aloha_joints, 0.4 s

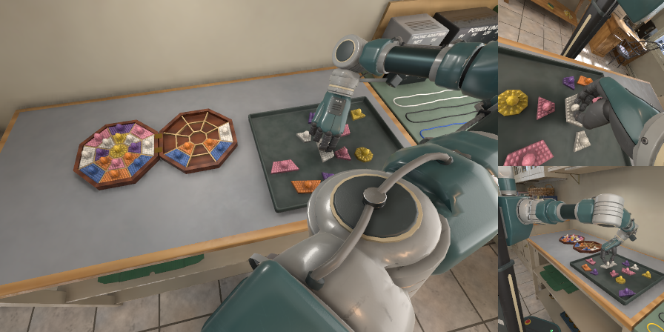R joints 71 109 -91 100 123 -91 -129, 212 -479 858, 1 0 -100, -39 92 0, 7, tips 15 34 123, 24 61 125, 6 52 124, -10 41 62, -21 40 56. Torso joints 635. Base. Head -46 57. Camera 99 -56 1343, 38 -39 -84, -72 -69 0
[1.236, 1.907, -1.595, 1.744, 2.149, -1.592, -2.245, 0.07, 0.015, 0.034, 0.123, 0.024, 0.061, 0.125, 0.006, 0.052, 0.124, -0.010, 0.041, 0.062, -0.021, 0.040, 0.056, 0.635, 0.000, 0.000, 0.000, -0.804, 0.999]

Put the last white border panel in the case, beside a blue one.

[1.241, 1.920, -1.562, 1.752, 2.155, -1.627, -2.227, 0.00, 0.016, 0.045, 0.120, 0.023, 0.052, 0.123, 0.006, 0.047, 0.122, -0.010, 0.041, 0.058, -0.021, 0.041, 0.053, 0.635, 0.000, 0.000, 0.000, -0.803, 0.998]
